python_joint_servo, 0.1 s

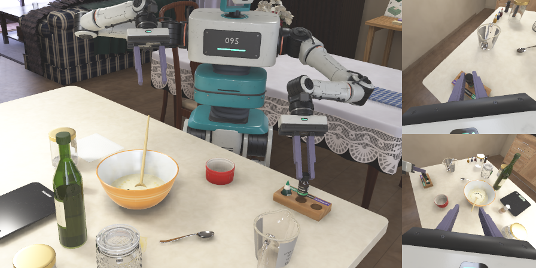R joints 107 69 -75 130 -96 76 44, 476 -215 274, 67 24 -71, 34 -94 0, 60. L joints 67 41 -62 96 -143 78 56, 666 249 105, 70 10 -71, 14 -99 0, 22. Torso joints 395. Base. Camera 1796 82 749, -89 -10 -44, -13 99 4
right.servo_j([1.864, 1.210, -1.310, 2.262, -1.678, 1.329, 0.766])
right.gripper.move(0.060)
left.servo_j([1.171, 0.716, -1.079, 1.679, -2.500, 1.370, 0.985])
left.gripper.move(0.022)
torso.move(0.395)
base.move(0.000, 0.000, 0.000)

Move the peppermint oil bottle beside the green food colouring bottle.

left.servo_j([1.145, 0.719, -1.087, 1.680, -2.521, 1.346, 0.997])
left.gripper.move(0.017)
